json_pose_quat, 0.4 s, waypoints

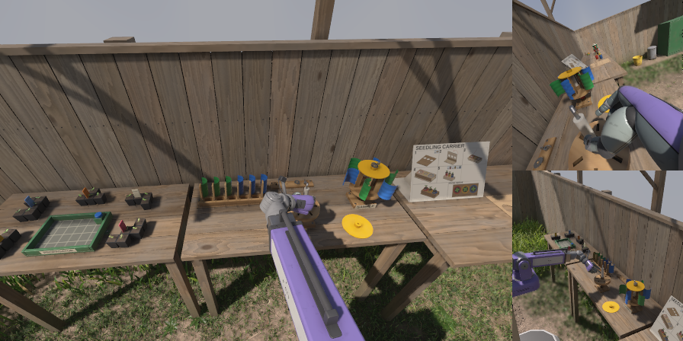R 662 -150 199, 75 -36 -55, -44 -90 -2, 23, tips 15 20 123, 15 77 123, 6 39 92, -9 31 78, -18 32 70. Base. Camera 41 158 875, 77 -12 -63, -15 -99 0
{"arm": {"position": [0.662, -0.150, 0.199], "rotation": [0.099, 0.858, -0.204, 0.462], "gripper": 0.023, "thumb": [0.015, 0.020, 0.123], "index": [0.015, 0.077, 0.123], "middle": [0.006, 0.039, 0.092], "ring": [-0.009, 0.031, 0.078], "little": [-0.018, 0.032, 0.070]}, "base": [0.000, 0.000, 0.000]}

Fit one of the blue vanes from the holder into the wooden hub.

{"arm": {"position": [0.662, -0.151, 0.199], "gripper": 0.093, "thumb": [0.015, -0.010, 0.122], "index": [0.024, 0.104, 0.119], "middle": [0.007, 0.102, 0.123], "little": [-0.018, 0.032, 0.071]}}
